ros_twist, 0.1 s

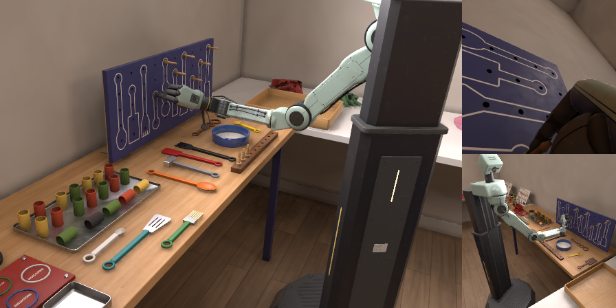R 426 728 212, 46 89 3, -77 39 50, 0, tips 19 45 148, 22 68 150, 8 54 76, -14 52 68. Base. Camera -1281 648 744, 90 -11 -42, -10 -99 5

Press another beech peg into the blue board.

twist: {linear: {x: 0.011, y: 0.020, z: -0.001}, angular: {x: 0.00, y: 0.00, z: 0.00}}
gripper: {position: 0.000}
thumb: {thumb_x: 0.000, thumb_y: 0.000, thumb_z: 0.000}
index: {index_x: 0.000, index_y: 0.000, index_z: 0.000}
middle: {middle_x: 0.000, middle_y: 0.000, middle_z: 0.000}
ring: {ring_x: 0.000, ring_y: 0.000, ring_z: 0.000}
cmd_vel: {linear: {x: 0.000, y: 0.000}, angular: {z: 0.00}}
